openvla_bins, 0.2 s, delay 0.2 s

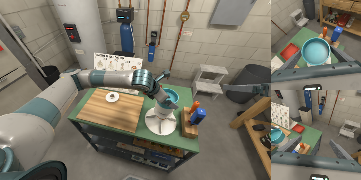R 486 -14 515, -18 -10 98, 98 -3 17, 128. L 178 45 605, 59 32 74, 45 64 -63, 128. Base. Camera 705, 0 -70 -72

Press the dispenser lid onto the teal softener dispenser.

128 128 128 128 128 128 255 119 117 111 128 128 128 254 128 128 128
